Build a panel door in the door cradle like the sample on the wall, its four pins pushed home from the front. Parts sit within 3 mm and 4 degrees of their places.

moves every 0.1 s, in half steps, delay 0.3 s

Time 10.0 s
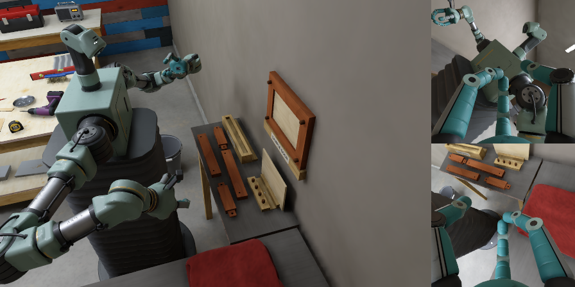C541 R468675405529565570529564429036t500438646i508504647m492504647e386650340 L448647539472462412508408537022t500539647i508496647m492496647e405701612

R495458620567476528500 L573504450492452525500
R500460611562484535500 L575508455495450522500
R506464607557488539500 L578510460496450518500
R512472602551494545500 L578512466499450516500
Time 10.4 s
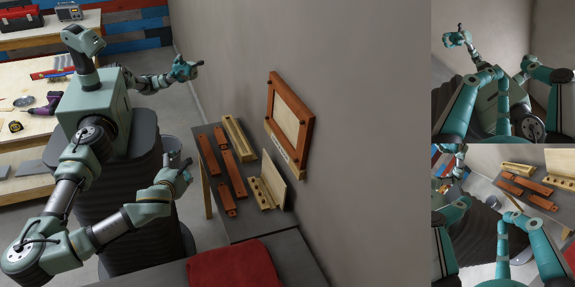C541 R466668427506536593530588464036t500438646i508504647m492504647e400651338 L459647531499454411515412546022t500539647i508496647m492496647e402704610

R517482600542498551500 L576510472501450517500
R519496598534502557500 L574510479501450515500
R521510599527504561500 L574510486503450516500
R522528603519506565500 L573512494506452514500
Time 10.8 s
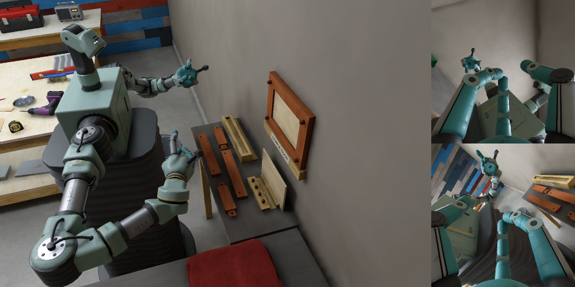C541 R467663441497511599513599490036t500438646i508504647m492504647e416651340 L471648526523453415512414550022t500539647i508496647m492496647e403706608

R520546607512506569500 L572512498508454515500
R516566614502506574500e624532552 L572514506509456518500
R510584619491504575500 L572518512511456518500
R499602623481502574500 L574528519514456521500
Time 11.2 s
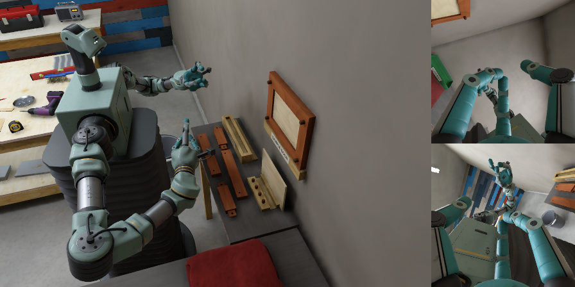C541 R470665457498495600480598504036t500438646i508504647m492504647e433652344 L484651523548458423506414551022t500539647i508496647m492496647e406702611

R489614627473500571500 L574536526519456525500
R479624626466500567500 L574546532524458531500
R476630622462498561500 L569554534531460533500
R475634618456498553500 L560562536535466536500
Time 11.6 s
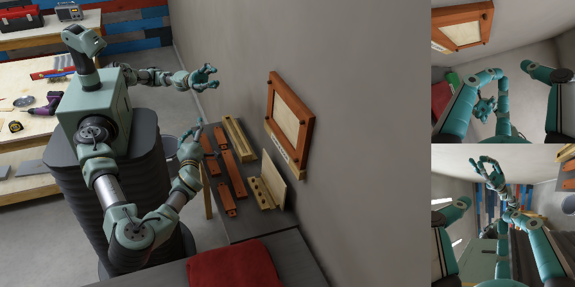C541 R472678476501499600444583501036t500438646i508504647m492504647e452660355 L496654525568468434504412547022t500539647i508496647m492496647e413689617

R478634615453498548500 L550566533538472537500
R487634613449502541500e583570634 L539566529538478537500
R498634613445506535500e578562644 L530564524540484540500
R515634610440512531500e576546656 L520562517540492540500
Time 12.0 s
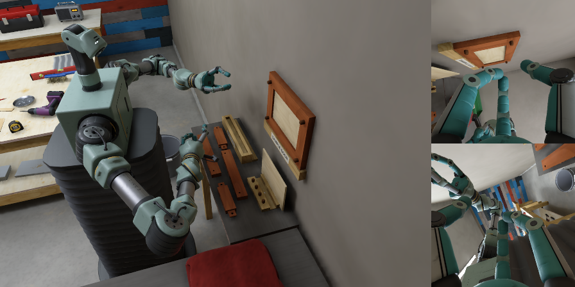C541 R469700495497519598420558486036t500438646i508504647m492504647e468672371 L507664531584490447511407534022t500539647i508496647m492496647e419675620

R531632606435516527500e576522671 L510558509540498540500
R542626593432520529500 L497554501538504539500
R540616578434518529500 L487548496536510539500
R527594546444512530500 L476542488533516540500
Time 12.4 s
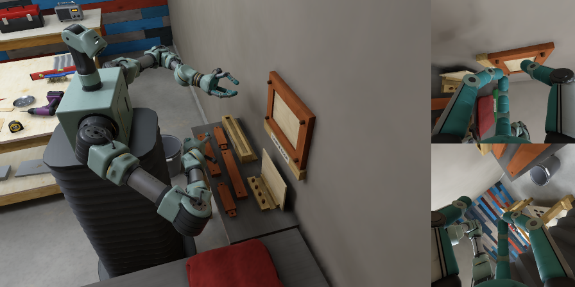C541 R469722512493546589410535475036t500438646i508504647m492504647e480681395 L513675535587519455529406516022t500539647i508496647m492496647e424664621

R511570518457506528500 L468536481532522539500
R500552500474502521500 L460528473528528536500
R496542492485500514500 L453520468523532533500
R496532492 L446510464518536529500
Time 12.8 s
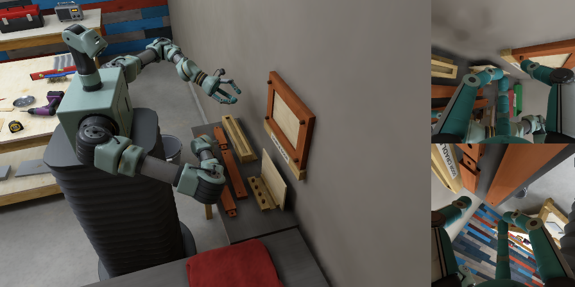C541 R475741524490571569404511474036t500438646i508504647m492504647e488675418 L511684535578545456548412497022t500539647i508496647m492496647e429655620

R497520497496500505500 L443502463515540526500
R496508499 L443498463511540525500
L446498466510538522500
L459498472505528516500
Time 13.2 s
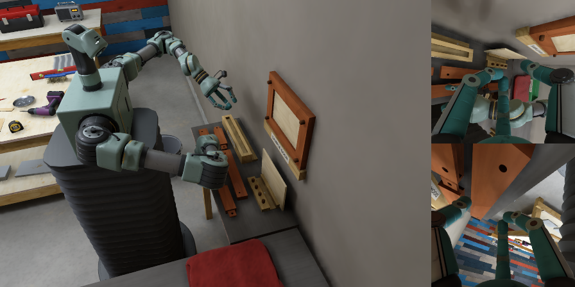C541 R475748523484576563403501474036t500438646i508504647m492504647e489674422 L504688530561563451560424477022t500539647i508496647m492496647e432647619

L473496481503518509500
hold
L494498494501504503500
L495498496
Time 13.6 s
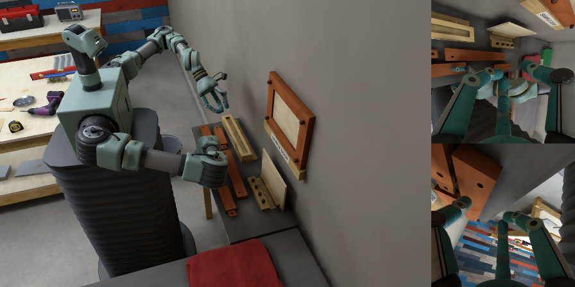C541 R475749523483576562403500474036t500438646i508504647m492504647e489674422 L495688525543571444562432461022t500539647i508496647m492496647e433643618

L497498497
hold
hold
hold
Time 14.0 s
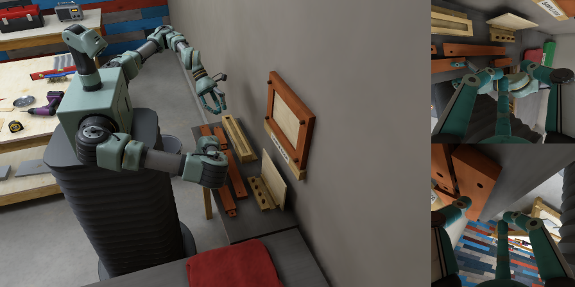C541 R475749523483576562403500474036t500438646i508504647m492504647e489674422 L494688525541572444562433460022t500539647i508496647m492496647e434642617

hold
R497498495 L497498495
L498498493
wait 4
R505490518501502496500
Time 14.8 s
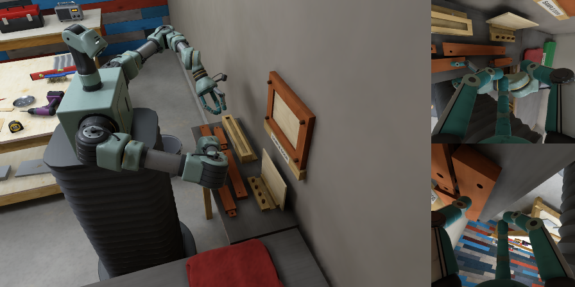C541 R475749523483576562403500474036t500438646i508504647m492504647e489674422 L494688524541572444562433460022t500539647i508496647m492496647e434642617

R511482543502504494500
R516474574501506490500
R517472591502506488500
R511488577501506490500
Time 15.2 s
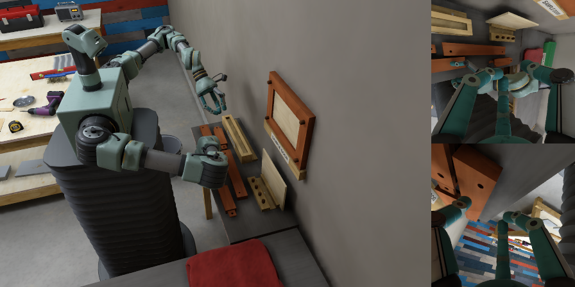C541 R476748525484576563403501475036t500438646i508504647m492504647e489674424 L494688524541572444562433460022t500539647i508496647m492496647e434642617

R506508552502504492500
R500516525
L497496495
R497504501
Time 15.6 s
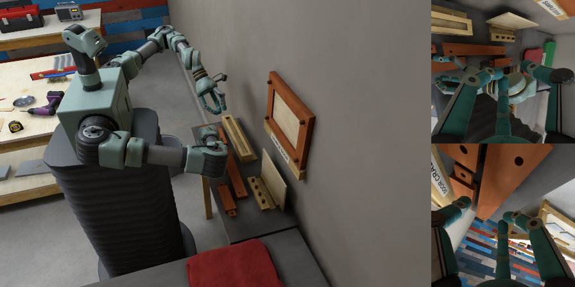C541 R478746537490577563403506478036t500438646i508504647m492504647e489675435 L494688524541572444562433460022t500539647i508496647m492496647e434642617

hold
R496500499
hold
hold
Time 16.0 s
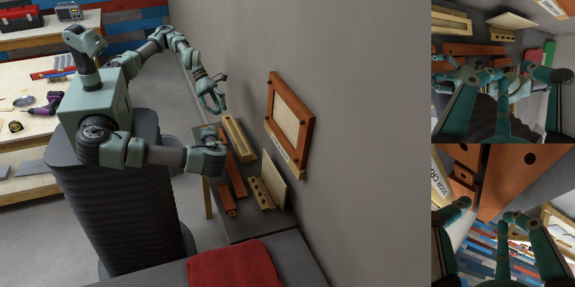C541 R478748539491576564403507478036t500438646i508504647m492504647e488677436 L495688524541572444562433460022t500539647i508496647m492496647e434642617

hold
R497500497500502500500
R497504497
R497512497
R497520497
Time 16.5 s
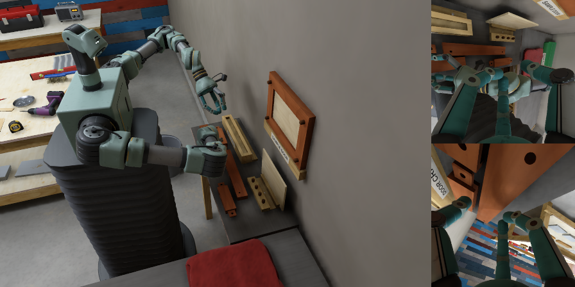C541 R478748539491576564403507478036t500438646i508504647m492504647e488677436 L494688524541572444562433460022t500539647i508496647m492496647e434642617

R497528497
R497530497
R499524497
R498518499
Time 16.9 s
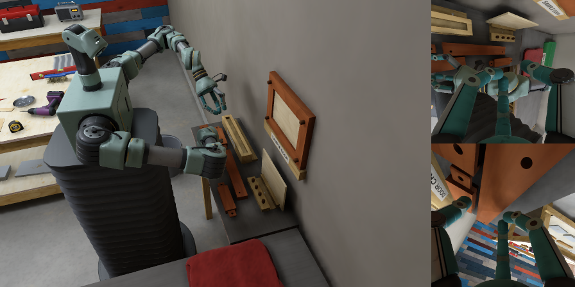C541 R478751539491576564402507479036t500438646i508504647m492504647e488679436 L494688524541572444562433460022t500539647i508496647m492496647e434642617

hold
hold
hold
hold
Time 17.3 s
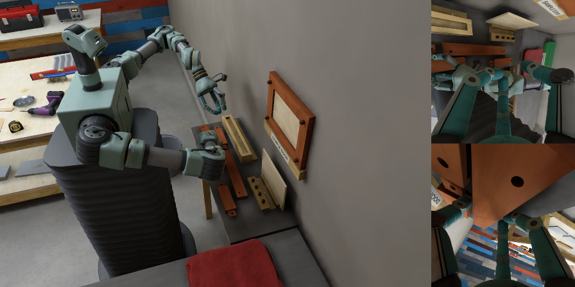C541 R478755539491576564402507479036t500438646i508504647m492504647e487682437 L494688524541572444562433460022t500539647i508496647m492496647e434642617

Rt500509500i496498500m504498500 L485514508501500504500
R499496497t500510500 L471536518503498511500
R501496498 L452564539504496520500
Rt500506500i493496495m508496495 L438584556508494528500
R501496498t500516499i481490486m519490486 L433590567511492533500
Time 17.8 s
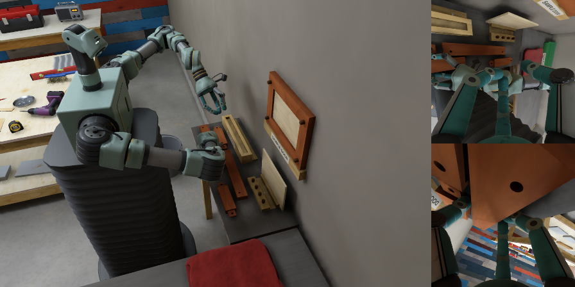C541 R478755539491576564402507479031t500444646i507503648m493503648e487682437 L493690525540573444564434460022t500539647i508496647m492496647e433643618

R501496498t500526497i472484476m528484476 L433586565512488535500
R501496498t500528495i471484474m529484473 L443568553512488533500
R501494498t500529495i470483474m530483474 L454550538512488529500
R501476498 L472530523508492519500
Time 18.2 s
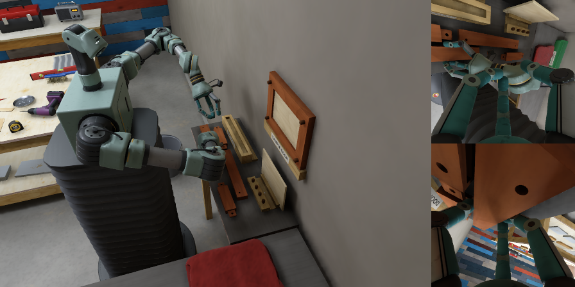C541 R479755539491577564402507479027t500447647i505502646m495502647e487681437 L483704535530580449575447460022t500539647i508496647m492496647e426647622

R499456497502502501500m530483474 L484516512
R497442495501508509500 L492506504503498505500
R497438491500518521500
R498434474497534543500
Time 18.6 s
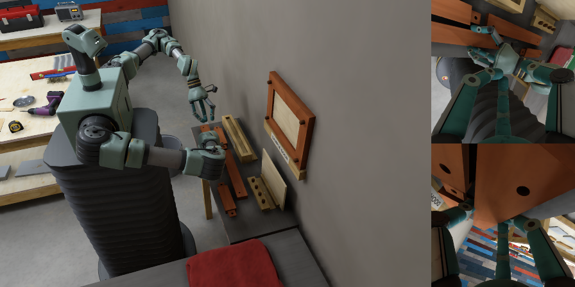C541 R479753539491576564402507479026t500448647i505503647m495503647e487680437 L478711540522586454583459462022t500539647i508496647m492496647e423648623

R499434458497548562500
R504434440500554573500
R511436432505552575500
R517440434511542571500
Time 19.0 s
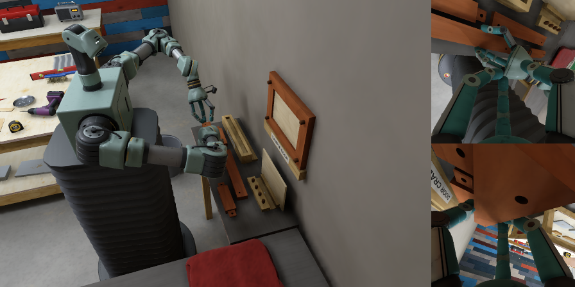C541 R479745537488576564401494490026t500448647i505503647m495503647e489674432 L477711541521586454583460462022t500539647i508496647m492496647e423648623

R517444440518532562500 L497496497
R513446452524520556500
R511448459529512553500
R503448465536506551500
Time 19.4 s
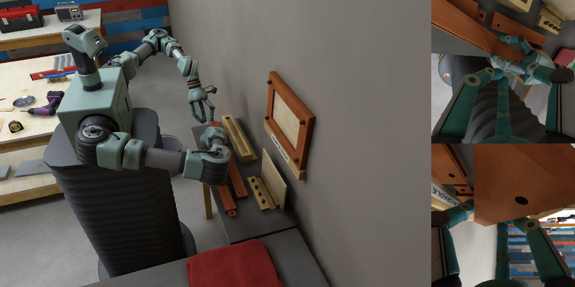C541 R481735528478568570412456515026t500448647i505503647m495503647e489673418 L477711540521586454583460462022t500539647i508496647m492496647e423648623

R497452470541502551500
R491460476546500548500
R492470481545500544500e432612489
R492480487534500532500e443592501
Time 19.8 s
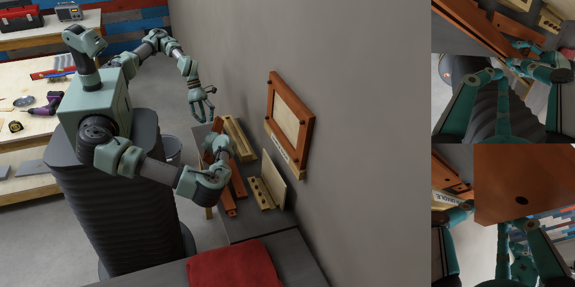C541 R482726521465545582432427511026t500448647i505503647m495503647e482686407 L477711541521586454583460462022t500539647i508496647m492496647e423648623

Re460562506
hold
R496496499
hold
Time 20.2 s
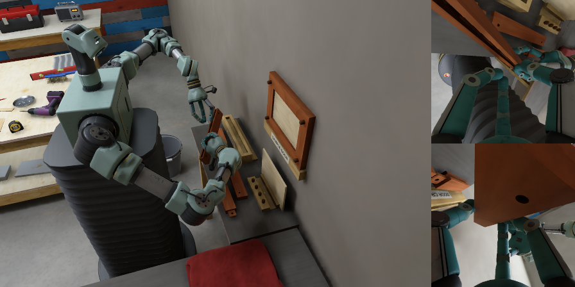C541 R481722519458522588447415496026t500448647i505503647m495503647e473700405 L477711540521586454583460462022t500539647i508496647m492496647e423648623

hold
hold
L497502495
L498510493497498501500
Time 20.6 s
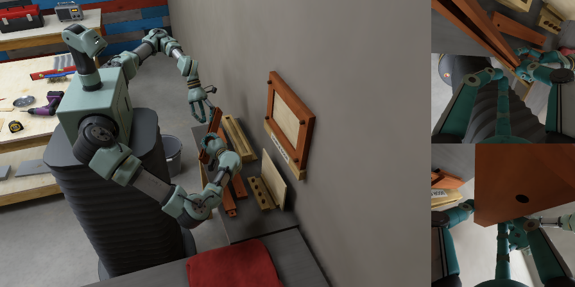C541 R481722519458520589448415495026t500448647i505503647m495503647e472702406 L477711541521586454583460462022t500539647i508496647m492496647e423648623

L499522489494496500500
L502534486490494499500
L504542480490496499500
L507544477
L508542473
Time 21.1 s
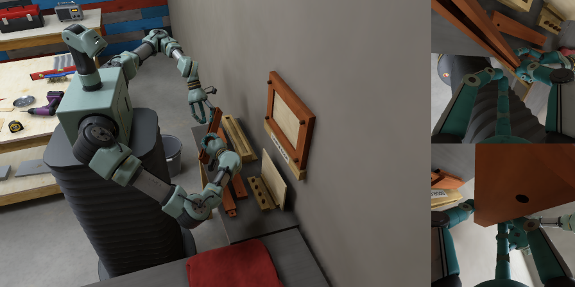C541 R481722519458520589448414495026t500448647i505503647m495503647e472702406 L477713540521586453584460464022t500539647i508496647m492496647e423650623

L508538473
L505530477
L504522482
hold
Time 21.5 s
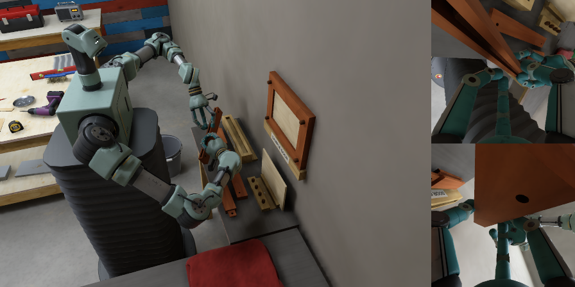C541 R481722519458520589448414495026t500448647i505503647m495503647e472702406 L479720537522584450584458466022t500539647i508496647m492496647e427654621

hold
hold
hold
L499496497t500496500i496502500m504502500
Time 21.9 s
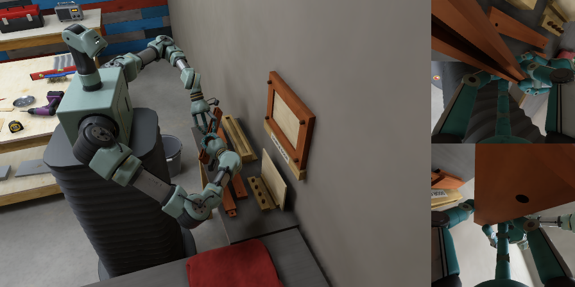C541 R481722519458520589448414495026t500448647i505503647m495503647e472702406 L480724534522584450584458466022t500539647i508496647m492496647e429656620

L499496496500498500500t500495500
L501496496t500495500
L501494496t500495500
L501494496t500495500
L501494496498500499500t500498500
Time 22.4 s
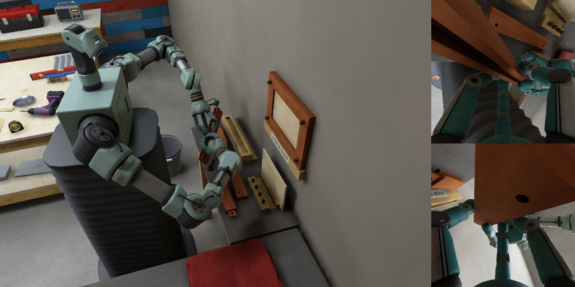C541 R481722519458520589448414495026t500448647i505503647m495503647e472702406 L480724534522584450584458467017t500535647i507497648m493497648e429656620

L503494497t500491497i486507491m514507491
Lt500482493i475514481m524514481
Lt500475489i468518472m531518472
Li469517473
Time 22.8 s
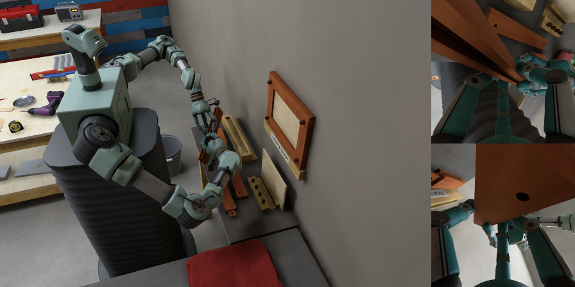C541 R481722519458520589448415495026t500448647i504503647m495503647e472702406 L481724534522583449585458467013t500531646i506497647m494497647e429656620

Lm531517473
L499496497
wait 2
Rt500486500i503501500m498501500
Rt500482498
Rt500478496i502502500
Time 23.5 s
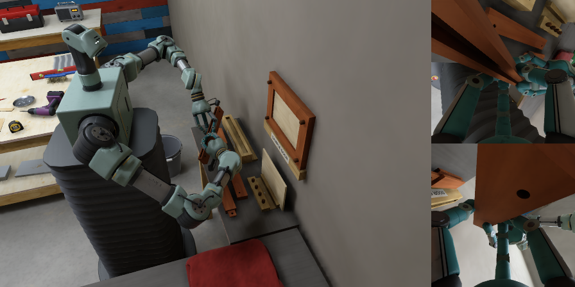C541 R481722519458520589448415495026t500447647i504503646m495503647e472702406 L481724534522583449584458467011t500530646i505498647m495498647e430656620

Rt500488498
Rt500503501
Rt500510503
Rt500510502
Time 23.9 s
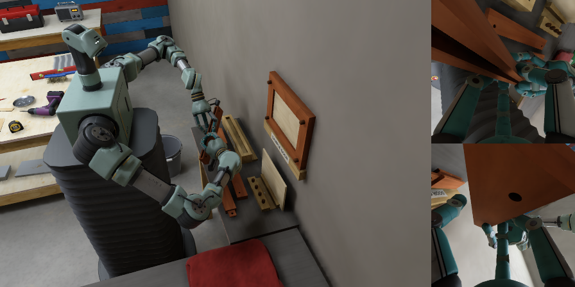C541 R481722519458520589448415494044t500427644i507504647m492504647e472702406 L481724534522583449584457467011t500530646i505498647m495498647e430656620

hold
hold
R502492488t500501500e495506496
R506488475e489508488
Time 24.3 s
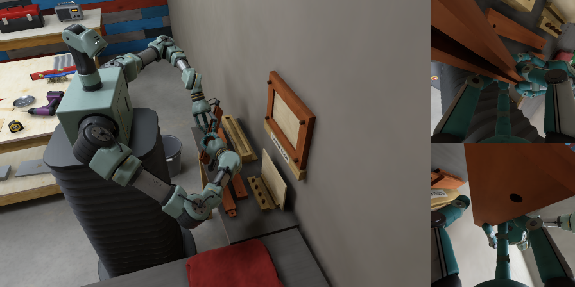C541 R481722519458520589448415494037t500438647i507504647m492504647e472702405 L481724534522583449584457468011t500530646i505498647m495498647e430656620

R514484456 L499496497501500498500
R521482440501500498500e485502468 L496498499
R524480419498496487500e487490454 L482504505
R520480399493492470500 L469512513500498500500
R510482369487488448500 L483506528498488506500
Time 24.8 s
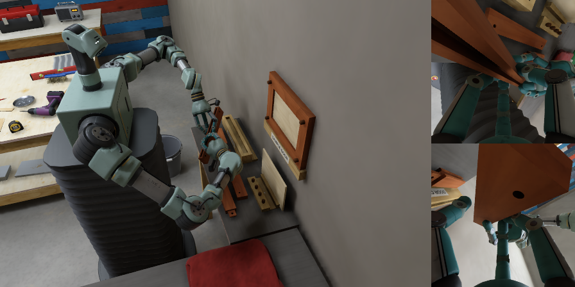C541 R482721516458520589448415495036t500438647i507504647m492504647e471702402 L481724534523583449584457468011t500530646i505498647m495498647e430656620

R500484343482482431500 L512494542494476511500
R492484321480478418500 L562488555490460518500
R489486312475474412500 L601492564485450520500
R491488310473472412500e437414369 L626508572476442522500
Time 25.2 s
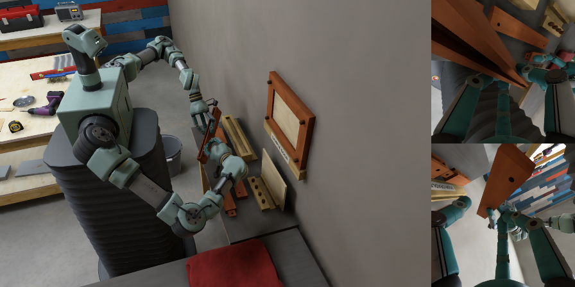C541 R486718500459530586435424495036t500438647i507504647m492504647e468697389 L478725536523583450586458470011t500530646i505498647m495498647e425657622

R494490313474472416500e429412379 L631524577471438518500
R495490331477472426500e426424397 L614536578470442514500
R495494351480474439500 L590542573474452510500
R494496387484478453500 L558544550482468505500
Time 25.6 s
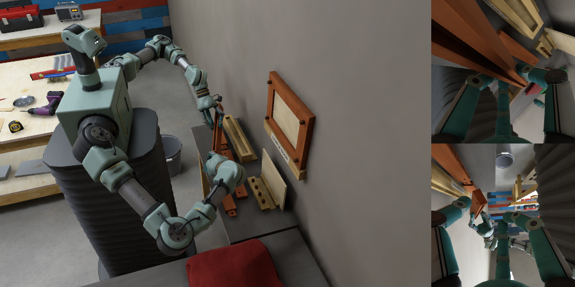C541 R485718470469557576408461492036t500438647i507504647m492504647e459684368 L493725546527582449594467497011t500530646i505498647m495498647e427657621

R496498419487484462500 L531544529
R496498453493490477500 L511534512
R498498474496494486500 L503520503498498499500
hold
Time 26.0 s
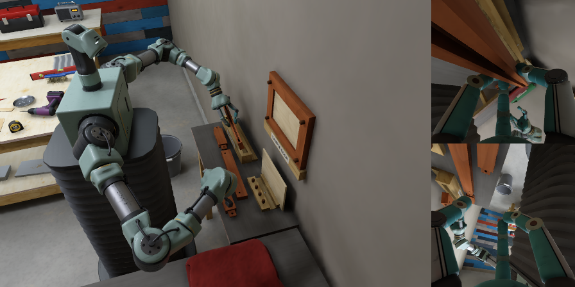C541 R485717446483574565402494481036t500438647i507504647m492504647e448676356 L508733557536576446593474525011t500530646i505498647m495498647e428662619

R497498495499498497500 L498502499
hold
hold
hold
